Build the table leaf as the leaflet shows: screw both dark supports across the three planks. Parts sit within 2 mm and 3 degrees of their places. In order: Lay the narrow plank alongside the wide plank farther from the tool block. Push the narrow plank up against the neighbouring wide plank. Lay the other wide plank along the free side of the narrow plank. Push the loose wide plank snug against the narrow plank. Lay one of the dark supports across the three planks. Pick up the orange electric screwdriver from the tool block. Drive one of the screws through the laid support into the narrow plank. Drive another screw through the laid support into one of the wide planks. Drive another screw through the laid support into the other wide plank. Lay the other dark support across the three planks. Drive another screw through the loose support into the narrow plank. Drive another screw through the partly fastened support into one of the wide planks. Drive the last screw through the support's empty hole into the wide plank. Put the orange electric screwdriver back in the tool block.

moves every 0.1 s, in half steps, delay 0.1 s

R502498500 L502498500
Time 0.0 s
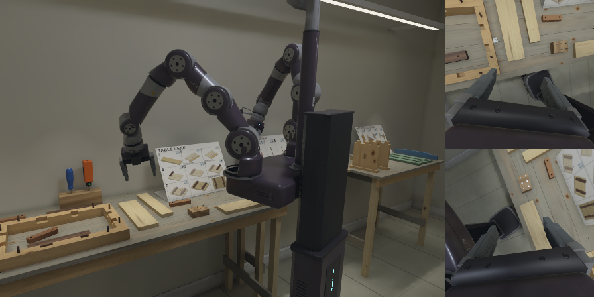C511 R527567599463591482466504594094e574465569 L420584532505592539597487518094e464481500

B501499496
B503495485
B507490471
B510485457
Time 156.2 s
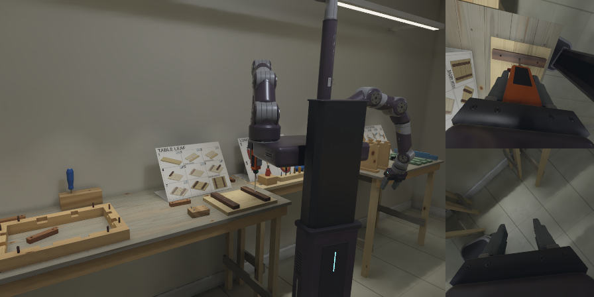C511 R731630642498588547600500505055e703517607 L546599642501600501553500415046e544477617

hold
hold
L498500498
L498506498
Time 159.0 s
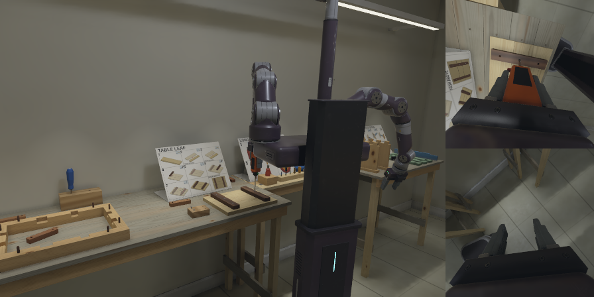C511 R731630642498588547600500505055e703517607 L546602642501600501554500416046e544479619

hold
L498518498
hold
hold
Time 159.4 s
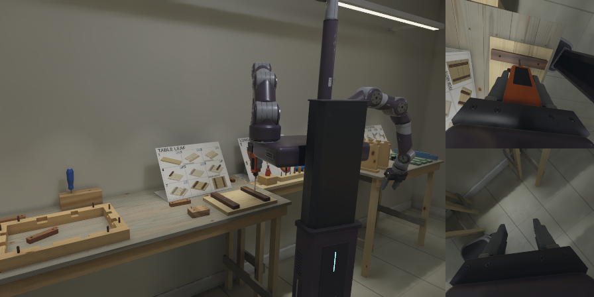C511 R731630642498588547600500505055e703517607 L546603642501600501554500416046e544480619

hold
L496516498
L496518498
L498518498500502500500
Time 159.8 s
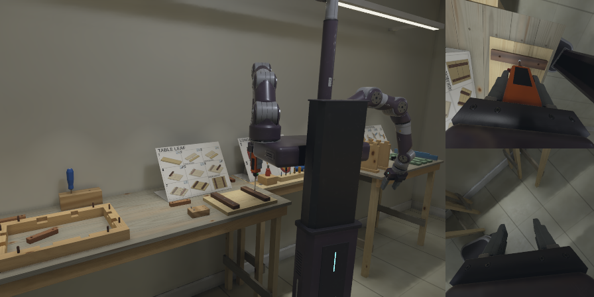C511 R731630642498588547600500505055e703517607 L546603642501600501554500416046e544480619

hold
hold
L496516498
L496516498
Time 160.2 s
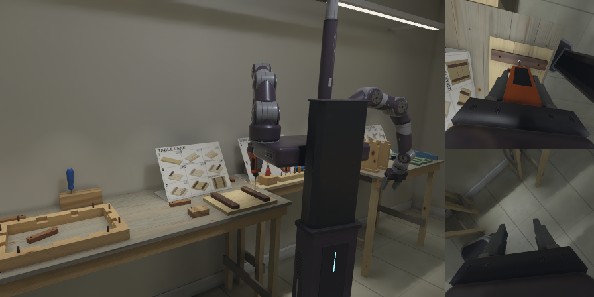C511 R731630642498588547600500505055e703517607 L547603642501600501554501416046e544480619

hold
L496518498
hold
hold
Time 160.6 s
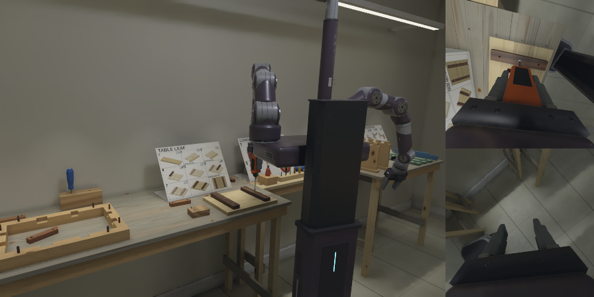C511 R731630642498588547600500505055e703517607 L546604642501600501554500416046e544481620

hold
L498516498
L498516496
hold
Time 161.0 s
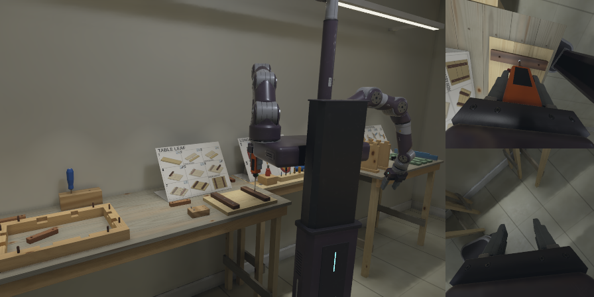C511 R731630642498588547600500505055e703517607 L547604642501600501554500416046e544481620

L496516498
hold
hold
hold
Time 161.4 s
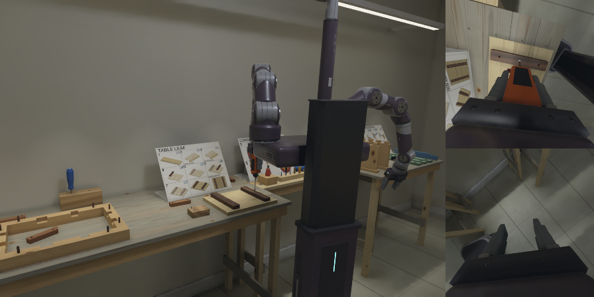C511 R731630642498588547600500505055e703517607 L546604642501600501555500416046e544481620

hold
L496516498
L498518498
hold
L496518496
hold
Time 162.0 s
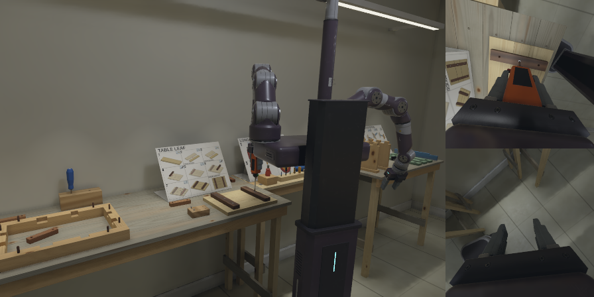C511 R731630642498588547600500505055e703517607 L547604642501600501555500417046e544481620

hold
hold
hold
hold
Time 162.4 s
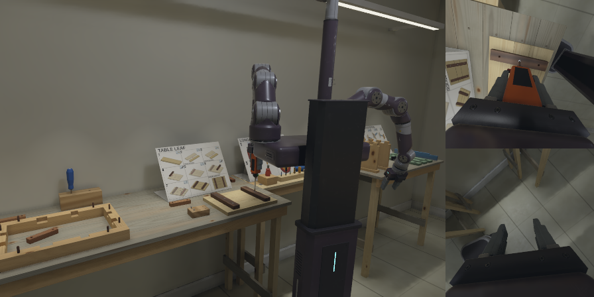C511 R731630642498588547600500505055e703517607 L546604642501600501555501417046e544481620

L498508498
L498496498
L496482498
L490468494
